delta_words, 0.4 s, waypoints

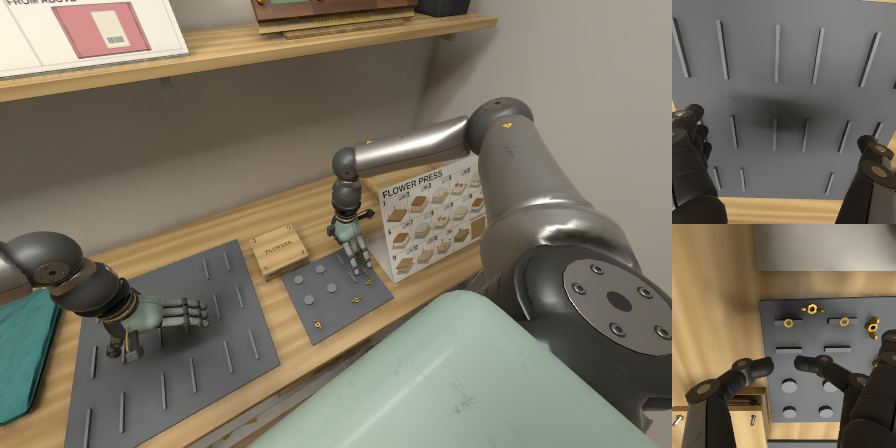R 26 635 456, -1 100 0, 54 1 -84, 20, tips 0 -20 129, 23 102 129, 0 18 131, -23 102 129. L -397 590 179, -1 100 -1, -89 -1 -46, 126, tips 0 92 134, 23 -90 136, 0 -90 136, -23 -90 137. Base. Head -34 49. Camera 696, 0 75 66, 100 0 0

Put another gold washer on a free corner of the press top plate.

R right 27 down 11 away 6 cw 1 open 1i500500500m500500500r500500500 L right 0 tipaway 0t500500500i500501500m500500500r500501500 B500500500 E501500
